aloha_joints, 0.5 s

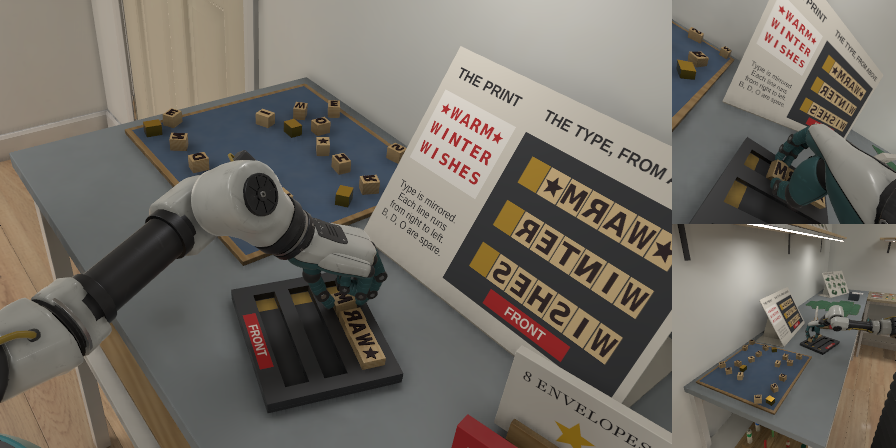R joints 1 49 102 17 -62 49, 473 -519 41, 12 -7 -99, 83 -54 14, 22, tips 15 27 124, 24 64 126, 6 65 126, -10 42 56, -22 42 51. Torso joints 312. Base. Camera -48 -895 635, 64 48 -60, 64 -77 6
[0.009, 0.854, 1.776, 0.295, -1.082, 0.858, 0.23, 0.015, 0.027, 0.124, 0.024, 0.064, 0.126, 0.006, 0.065, 0.126, -0.010, 0.042, 0.056, -0.022, 0.042, 0.051, 0.312, 0.000, 0.000, 0.000]

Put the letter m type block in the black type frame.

[0.106, 0.846, 1.696, 0.434, -1.180, 0.737, 0.08, 0.016, 0.042, 0.121, 0.023, 0.056, 0.124, 0.006, 0.058, 0.123, -0.011, 0.043, 0.056, -0.022, 0.042, 0.051, 0.312, 0.000, 0.000, 0.000]
